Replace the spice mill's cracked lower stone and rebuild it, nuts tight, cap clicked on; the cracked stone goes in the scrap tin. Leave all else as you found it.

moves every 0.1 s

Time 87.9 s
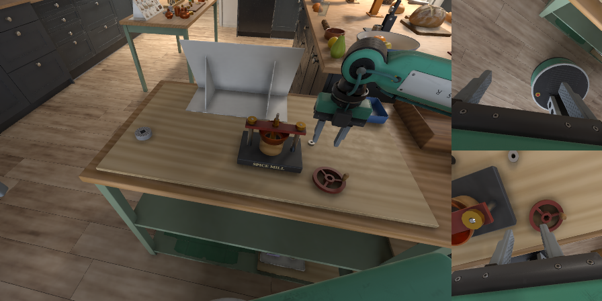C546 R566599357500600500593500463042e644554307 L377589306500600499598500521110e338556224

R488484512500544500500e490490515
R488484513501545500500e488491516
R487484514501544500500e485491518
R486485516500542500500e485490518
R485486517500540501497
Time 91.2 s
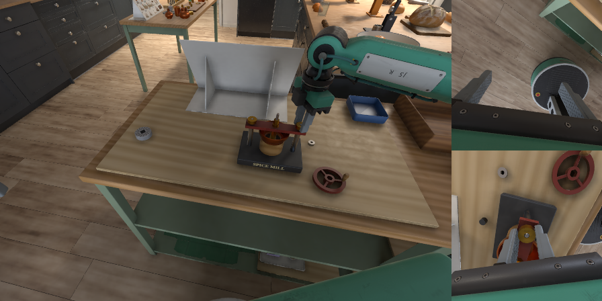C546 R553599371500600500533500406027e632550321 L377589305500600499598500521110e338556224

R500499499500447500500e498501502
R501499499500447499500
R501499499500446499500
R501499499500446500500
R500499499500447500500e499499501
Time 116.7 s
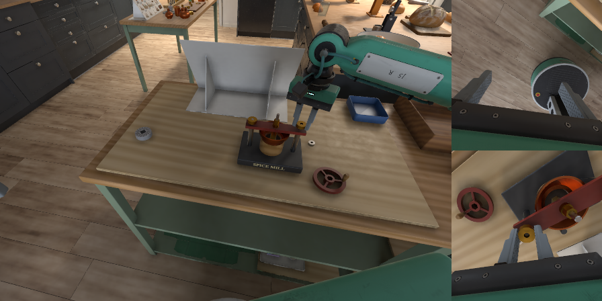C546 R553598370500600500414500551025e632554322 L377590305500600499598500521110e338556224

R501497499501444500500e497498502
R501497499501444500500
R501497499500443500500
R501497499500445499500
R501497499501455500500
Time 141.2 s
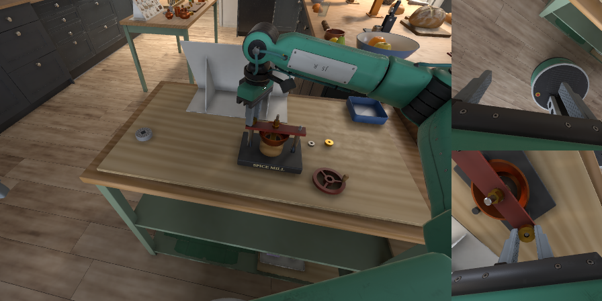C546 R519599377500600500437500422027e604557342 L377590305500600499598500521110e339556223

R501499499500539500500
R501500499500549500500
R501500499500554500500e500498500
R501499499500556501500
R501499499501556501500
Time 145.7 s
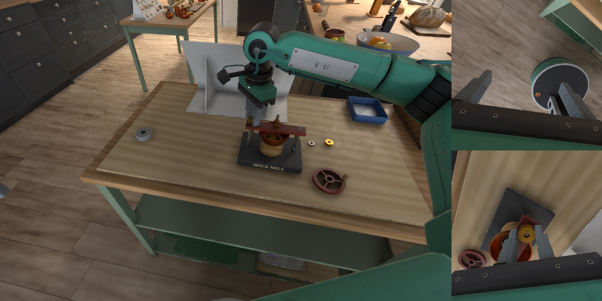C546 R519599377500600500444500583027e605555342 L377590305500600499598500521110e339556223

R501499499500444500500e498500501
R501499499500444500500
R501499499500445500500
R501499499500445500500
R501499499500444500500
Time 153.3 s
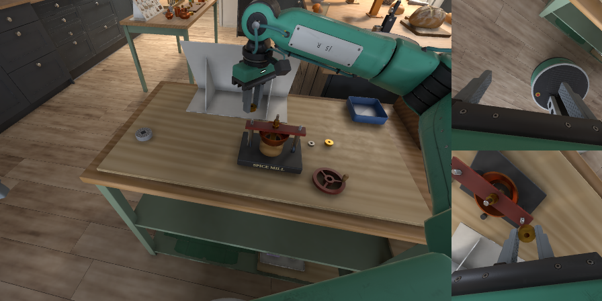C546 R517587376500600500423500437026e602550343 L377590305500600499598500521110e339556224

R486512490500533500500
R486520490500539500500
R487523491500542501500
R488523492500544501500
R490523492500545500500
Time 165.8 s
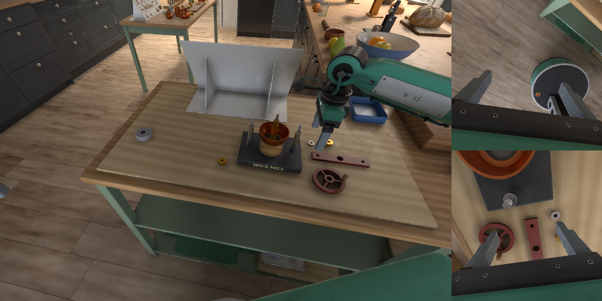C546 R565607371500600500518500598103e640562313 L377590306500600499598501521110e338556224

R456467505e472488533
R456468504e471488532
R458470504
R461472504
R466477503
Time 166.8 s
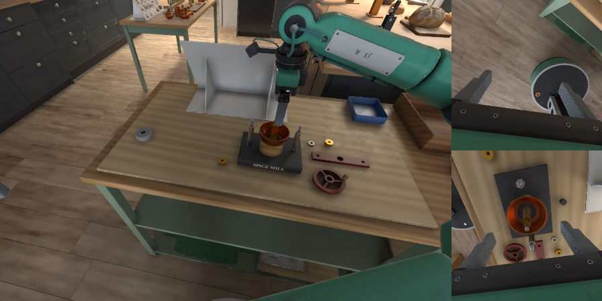C546 R536588374500600500518500598106e617553334 L377590305500600499598500521110e339556224

R501499499
hold
R501500499
R501505499
R501513499
R501525500
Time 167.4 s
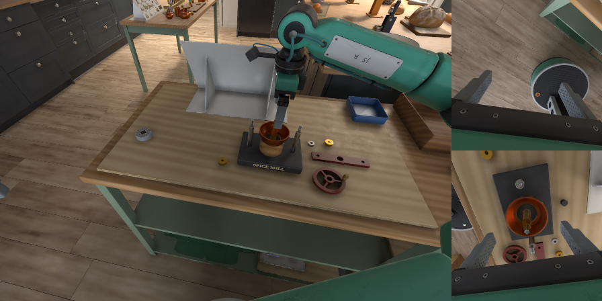C546 R536592374500600500518500598106e618555334 L377590305500600499598500521110e339556224

R501534500
R501536499
R501532499e502510499
R501522499
R501513499
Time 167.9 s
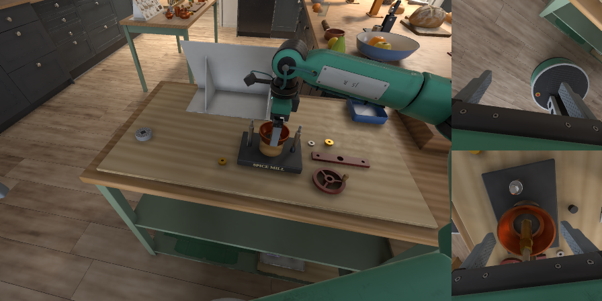C546 R536607374500600500518500598106e619560333 L377590305500600499598500521110e338556224

hold
hold
R500499499
R500499499500500500460
R500500499500500500460
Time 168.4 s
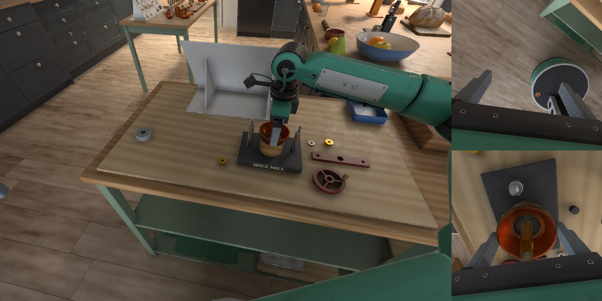C546 R536608374500600500518500598092e619561333 L377590305500600499598500521110e338556224

R501500499500500500460
R501500499500500500490
R501500499500500500490
R501500499500500500490
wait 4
R501494499
R501486499
R500473500
R500463499
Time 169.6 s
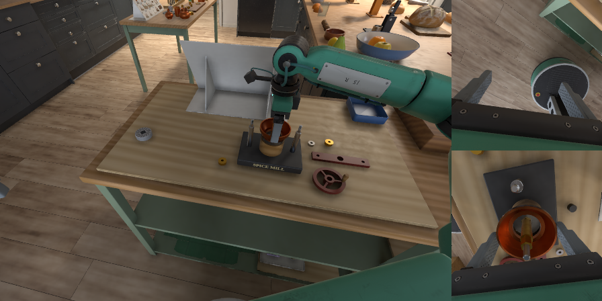C546 R536603374500600500518500598091e619559333 L377590305500600499598500521110e338556224

R500455499
R500453499
R498458500
R494468503e491478504
R482481511e482477509
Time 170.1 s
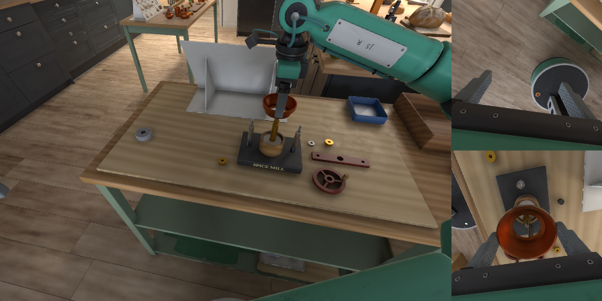C546 R535583374500600500518500598091e616550335 L377590305500600499598500521110e338556224

R469493520e469486517
R461506525e462498521
R459515527e459504521
R460521526e459507519
R462526524501500501500e460511517
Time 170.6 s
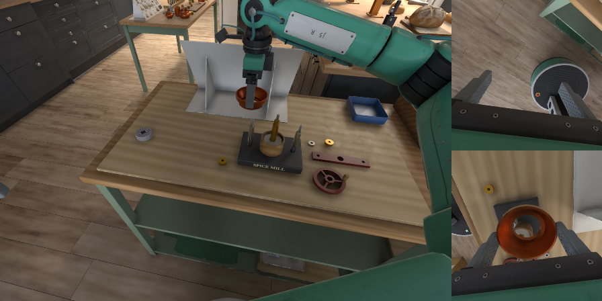C546 R515585387501600499518501598091e596547345 L378590305500600499598500521110e339556223

R464532522e463514514
R467537521e464516512
R472541519
R477544516
R483546511
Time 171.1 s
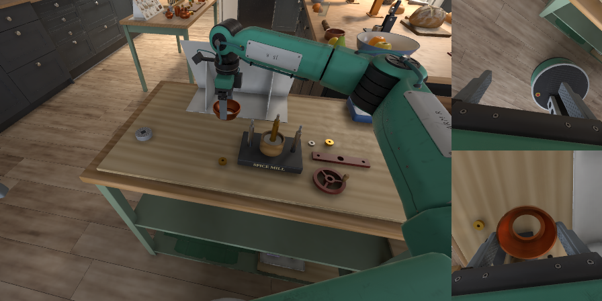C546 R499605398500600500518500598091e579555350 L378590305500600499598500521110e339556223

R488546507
R494541504
R498532502
R500521500
R501512499
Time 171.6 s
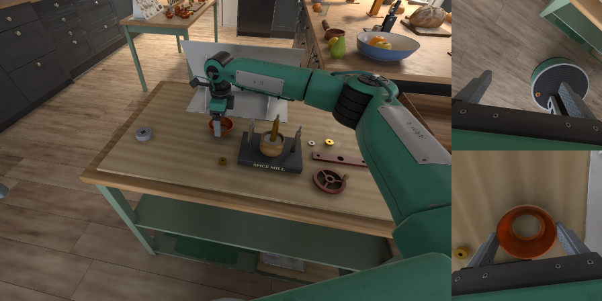C546 R495623400500600500518500598091e574565351 L378590305500600499598500521110e339556223

R501505499
hold
hold
R501500499500500500515
hold
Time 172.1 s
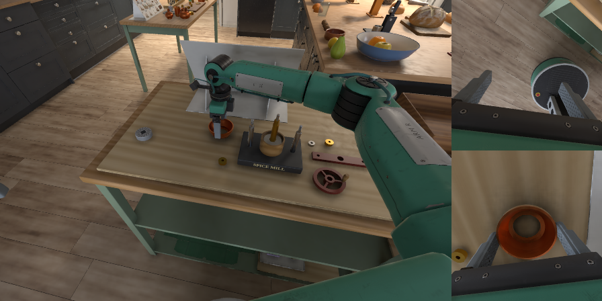C546 R494626400500600500518500598097e574565351 L378590305500600499598500521110e339556223

hold
hold
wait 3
R501493500
R502485499500502501500
R509474494501510504500
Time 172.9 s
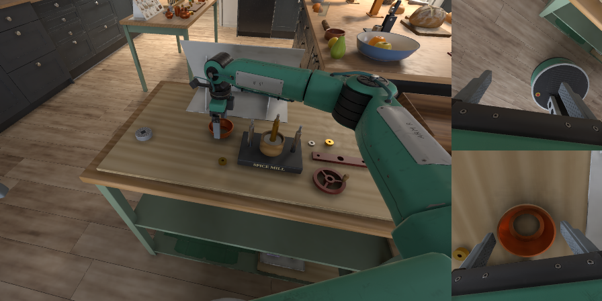C546 R495623400500600500519500598106e574564351 L378590305500600499598500521110e339556223

R517466488502519507495
R526462482505530511500
R531464479507538513491
R533467480510542513500
R533469481512542512494
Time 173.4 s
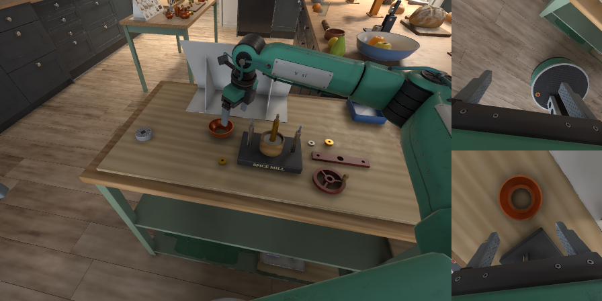C546 R507605392485598516568499573092e600559344 L378590305500600499598500521110e338556223

R534472481513542510500
R536472480514543508500
R538472479515542506500e528487482
R540473478515539503500e519486486
R537477480512531501500e514489489
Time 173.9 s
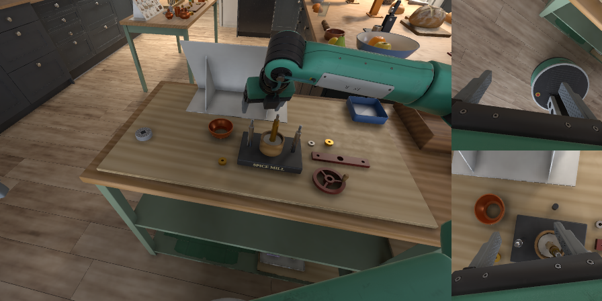C546 R526591382497587550600500506086e618553334 L377590305500600499598500521110e338556224

R530483483508523500500
R522491488505514499500
R513496492502508499500
R507499496
hold
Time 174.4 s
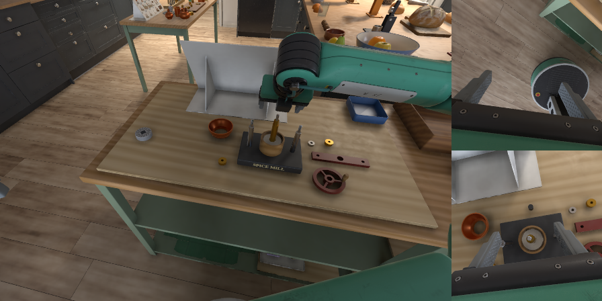C546 R536586376510582556598501482086e622551331 L377590306500600499598500521110e338556224

hold
R500499499
R500500499
R501505499
R501513499
R501525498
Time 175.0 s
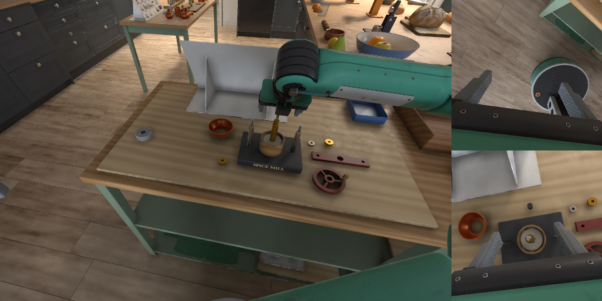C546 R536590376510582556598500482086e622553331 L377590306500600499598500521110e338556224

R501536498
R501545499e499519501
R500547500501500500500e498518501
R500542499e498516501
R501534499
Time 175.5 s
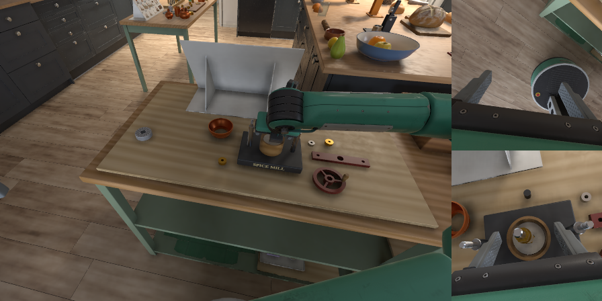C546 R536612376510582557598500482086e622561331 L377590305500600499598500521110e338556224

R501521499
R501513499500500500500
hold
R501501499
hold
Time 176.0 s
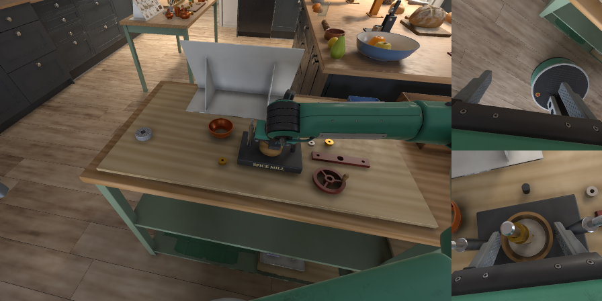C546 R536618376510582557598500482086e622565331 L377590306500600499598500521110e339556224

R501499499500500500460
R500499500500500500460
R500499500500500500460
R501499499500500500490
R501499499500500500490
R501499499500500500490
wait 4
R501494499
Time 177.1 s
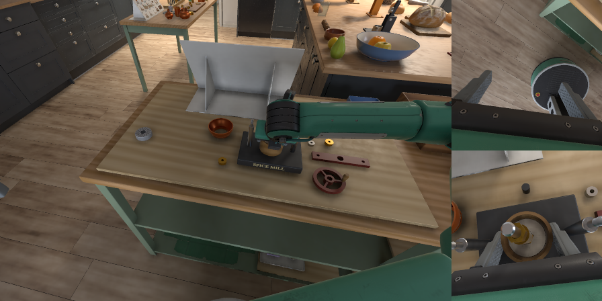C546 R536618376510582556598500482073e622565331 L377590305500600499598500521110e338556224

R501486499
R500473499
R500462499
R500452499e499478501 Le500500502
R500447499e498475501
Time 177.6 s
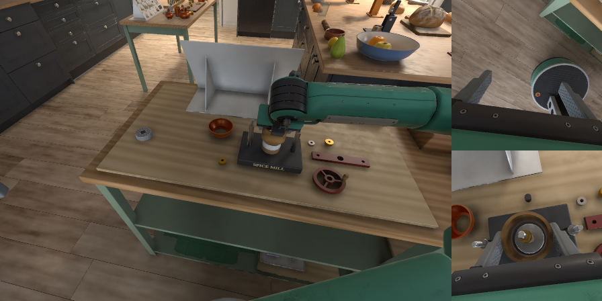C546 R536602376510582557598500482073e623558331 L377590305500600499598500521110e338556224

R500445499e498477501
R500450499e497479501
R493459499
R482470500
R467488501
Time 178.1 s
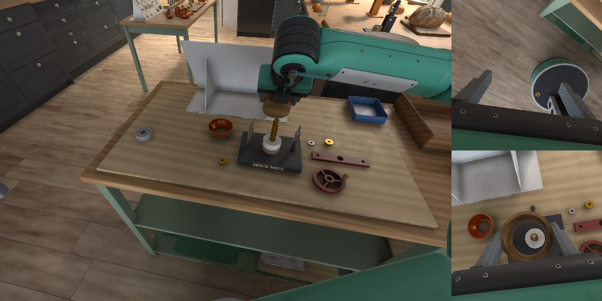C546 R534580376511582557598500482073e618548333 L377590306500600499598500521110e338556224

R455502501
R449513501
R449519501e452503524
R452525501
R454528501
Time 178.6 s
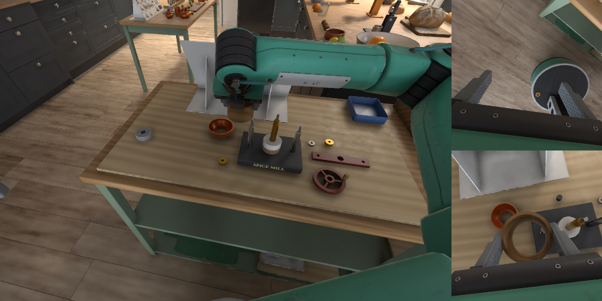C546 R507586377511582556598499482073e594548346 L378590305500600499598500521110e339556224

R456531501
R458533501
R461537501
R465540501
R472542501
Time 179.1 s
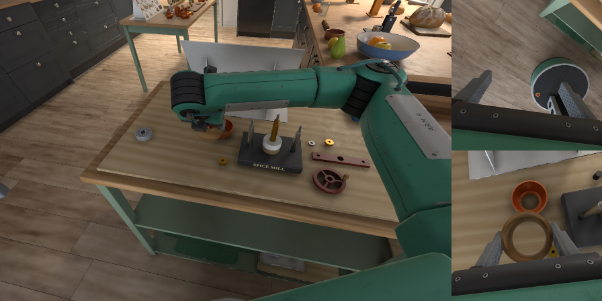C546 R485605378511582556598499482073e572558352 L378590305500600499598500521110e339556224

R478543500e477521502
R487538499
R494531499
R499521500
R501513499
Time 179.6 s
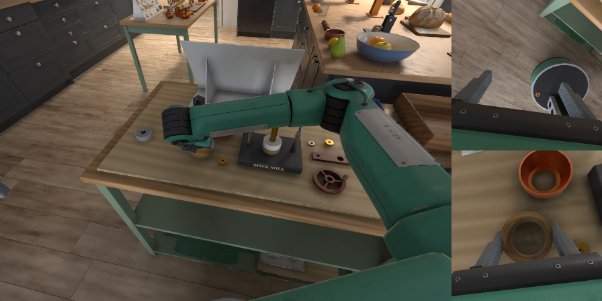C546 R478624378511582557598500482073e565568352 L378590305500600499598500521110e339556224

R501505499
R501501499
hold
hold
R501499500
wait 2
R501499499
R501499499500500500512
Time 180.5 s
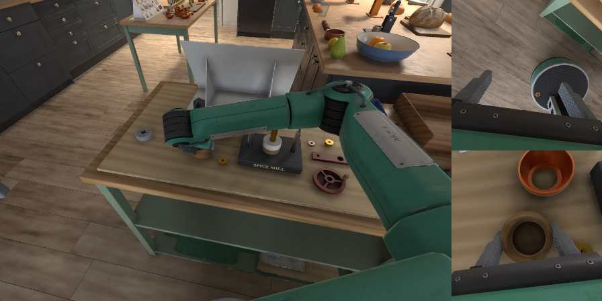C546 R478625378511582557598500482073e565568352 L378590305500600499598500521110e339556224

hold
hold
hold
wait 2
R501494499
R501486499
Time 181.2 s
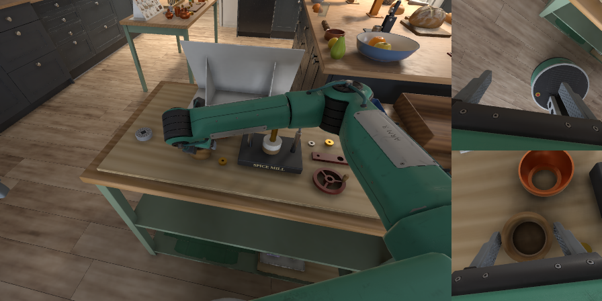C546 R478625378511582557598500482085e565568352 L378590305500600499598500521110e339556224

R502472499
R505459499500500500497
R512451498500501501500
R521449498500502500484
R532453498500502500500
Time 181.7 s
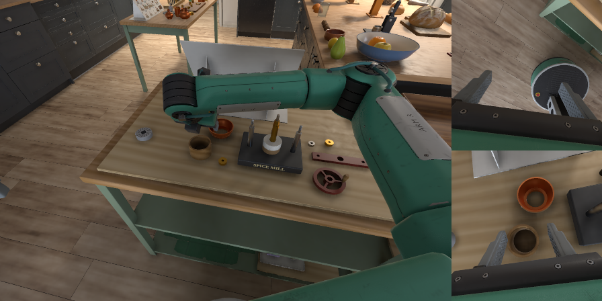C546 R484602377511582556598500481066e570558352 L378590305500600499598500521110e339556224

R541459498500502500480e535478494
R548466498500502500500e542473490
R552473497500502500488e548470485
R555480496500503500500e551480482
R556485496
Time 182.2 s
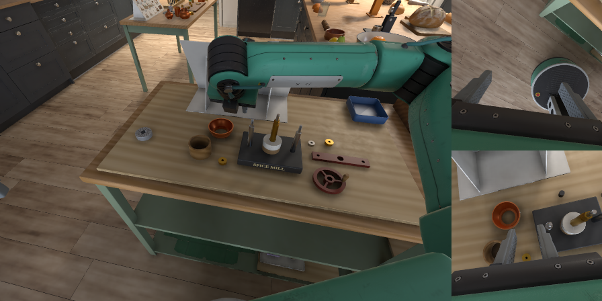C546 R510587376513582556597500477034e593545346 L378590305500600499598500521110e339556224

R557490497500502500500
R555494498500502500500
R547498498
R537501498500501499500
R525503498
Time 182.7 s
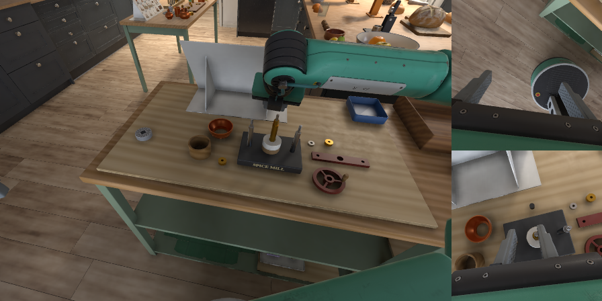C546 R534585376515582556597500475034e617547334 L377590306500600499598500521110e338556224

R514503498
R506502499500501500500
hold
hold
R501499499
R501500499
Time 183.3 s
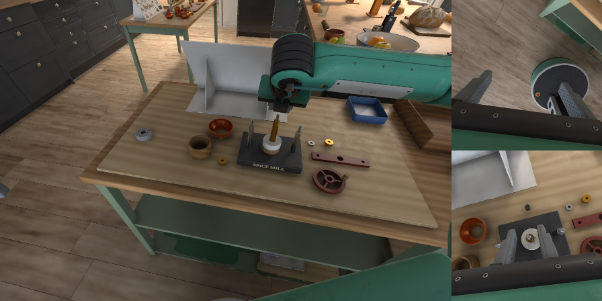C546 R537586376515582556597500474034e620548332 L377590306500600499598500521110e339556224

R501505499500501500500e499499501
R501513499
R501524500500502500500
R501535500500503500500
R501537500
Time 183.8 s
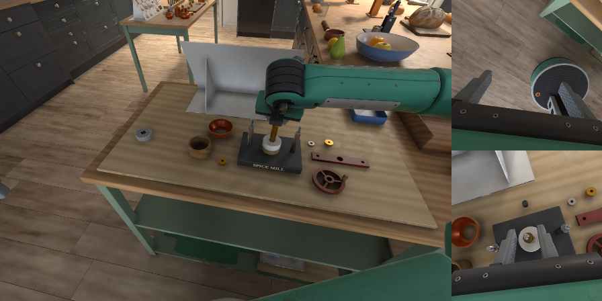C546 R537599376517582555596500471034e619552333 L377591305500600499598500521110e338557224

R501532499
R501523498
R501514499
R500506499e498499501
Re498497501
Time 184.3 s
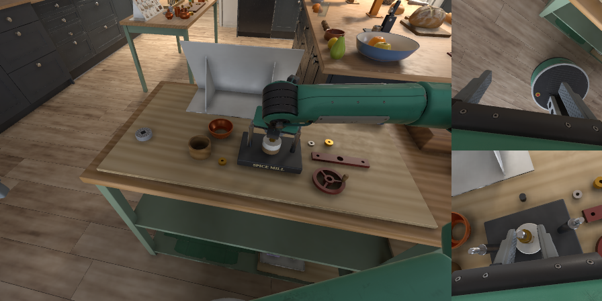C546 R537608376517582555596500471034e619557333 L377590305500600499598500521110e338556224

hold
R501499499500500500466
hold
hold
hold
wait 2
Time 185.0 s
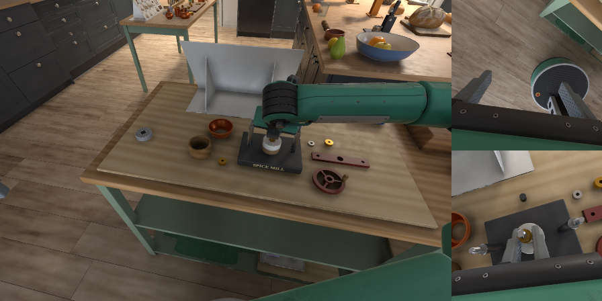C546 R537608376517582555596500471017e619556333 L377590305500600499598500521110e338556224

R501493499
R501485499
R501473499
R500461499
R500451499
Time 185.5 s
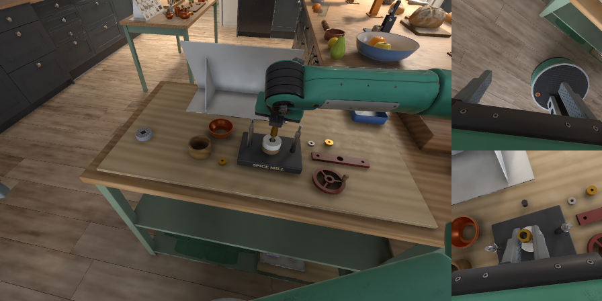C546 R536595376517582555596500471017e619552333 L377590305500600499598500521110e338556224

R500445499e499474498
R501443499
R500443499500500500500
R496447499e492470499
R491454500e488464499
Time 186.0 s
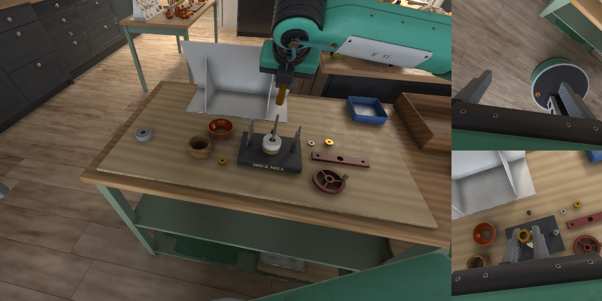C546 R536569376517582555596500471017e617538332 L377590305500600499598500521110e338556224

R483469501e483465501
R475489502e477476507
R469512503e472492514
R467530504e471505519
R468542504e471513520
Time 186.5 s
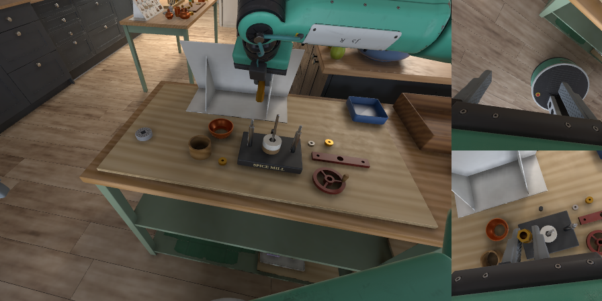C546 R521570378518582555596499471017e605529337 L377590306500600499598500521110e339557224

R471545503e473517519
R474547502e475519517
R475548502
R477549502
R479549502
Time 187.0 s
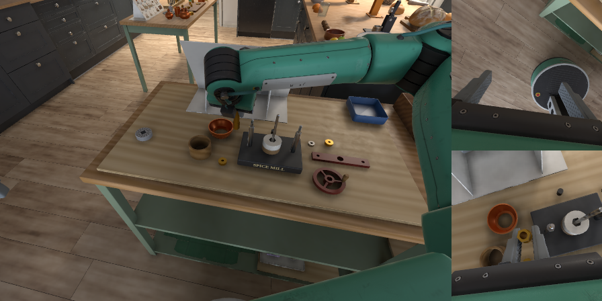C546 R507596379518582555596499471017e591539345 L378590305500600499598500521110e339556224

R482548502
R485547501
R490540500e486519506
R494531499
R498520499
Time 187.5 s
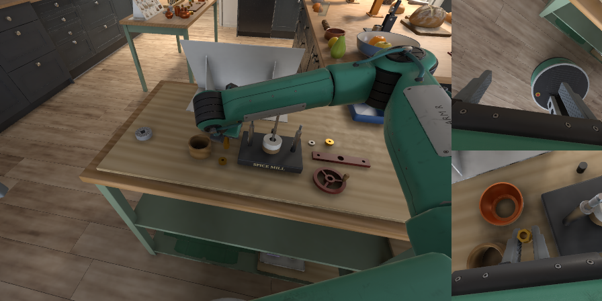C546 R500617380517582555596499471017e582550350 L378590305500600499598500521110e339556224

R500512499
R501505500
hold
R501500499
hold
R501500499500500500517
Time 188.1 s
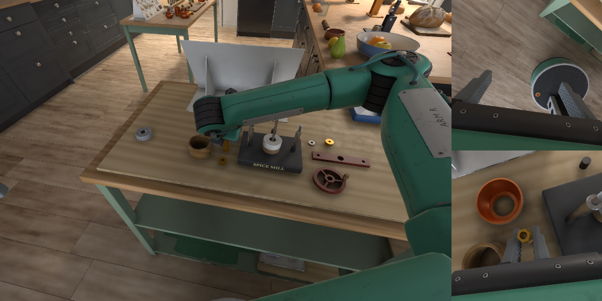C546 R500619380517582555596500471017e581552350 L378590305500600499598500521110e339556224

hold
hold
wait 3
R502498500
R502493500
R501486499
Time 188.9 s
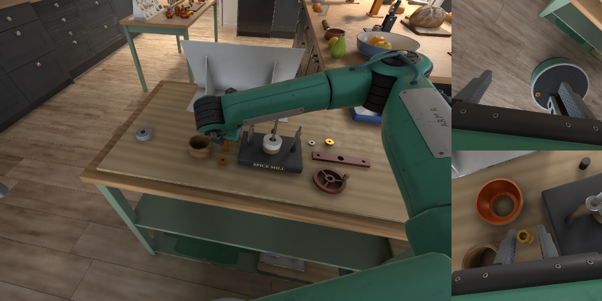C546 R500618380517582555596499471034e582552350 L378590305500600499598500521110e339556224

R501473499
R501461499
R504451499500499501500e508475495
R510447498500498501515e513472492
R520449497500497500500
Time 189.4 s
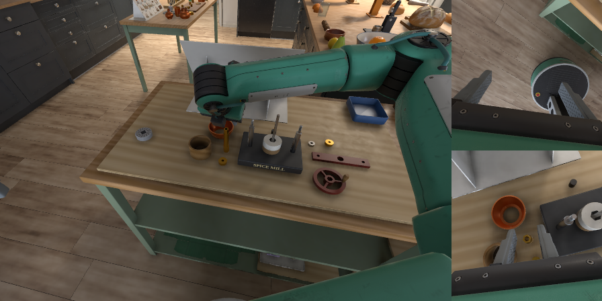C546 R502598380516582555596500472041e586542347 L378590305500600499598500521110e339556224

R530455495500496500528
R540463495500496500500
R548473494500496500504
R551484493500496500500e550498474
R550494493500497500500
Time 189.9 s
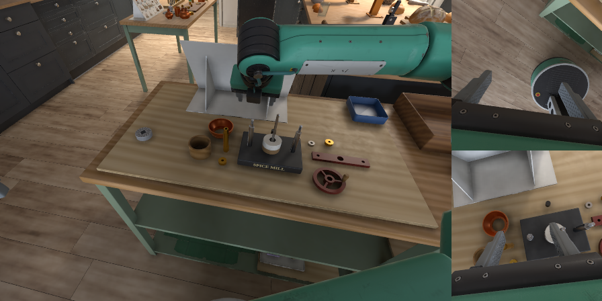C546 R522581377512582556598500480073e609536337 L378590305500600499598500521110e339556224

R542505494500498500500
R531512496
R518513498500499499500
R508510499
hold
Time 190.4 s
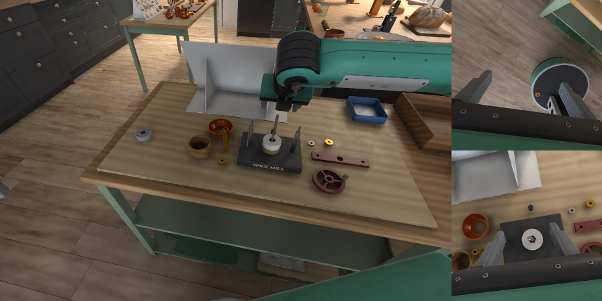C546 R536586376510582557598500482073e622541329 L377590306500600499598500521110e338556224

R501501499
hold
hold
R501505499
R501513499
R501526499
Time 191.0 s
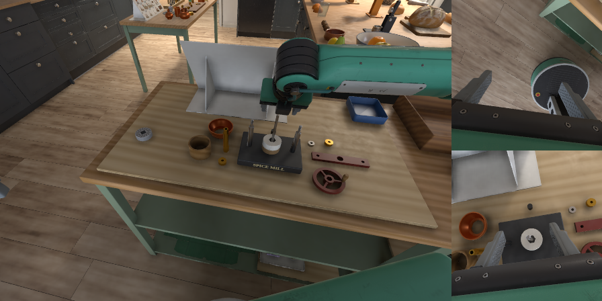C546 R536589376510582557598500482073e622542329 L377590306500600499598500521110e338556224

R501536499e501513503
R501544499e500517504
R501547499e498519505
R501542499
R501533499
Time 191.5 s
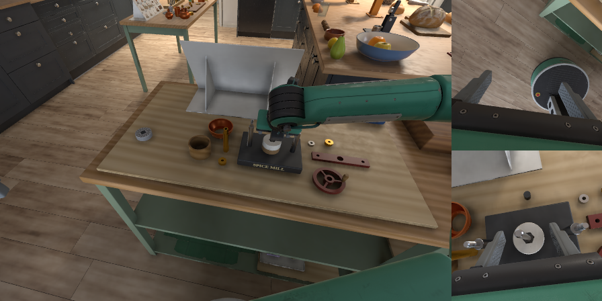C546 R537611376511582556598500482073e622551331 L377590305500600499598500521110e338556224

R500522499
R500513499
R501505499
R501501499
hold
